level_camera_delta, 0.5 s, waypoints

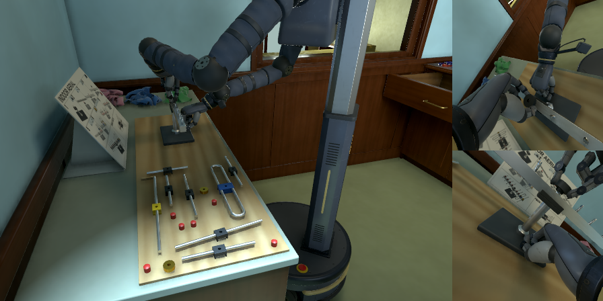R -176 507 1154, -34 94 -11, -90 -35 -25, 0, tips 34 67 99, 20 42 63, 5 40 64, -10 37 58, -22 37 55. L -206 352 1113, -1 100 -1, -29 -1 -96, 14, tips 16 -27 124, 15 -68 125, 7 -43 65, -10 -41 58, -22 -40 53. Base. Camera 1298, 0 46 89, 100 1 0

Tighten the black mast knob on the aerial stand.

R501514502502501499500t499493506i500499501m500500500r500500500l500500501 L498501501501488499505t500504500i500496500m500500502r500500500l500500501 B500500500
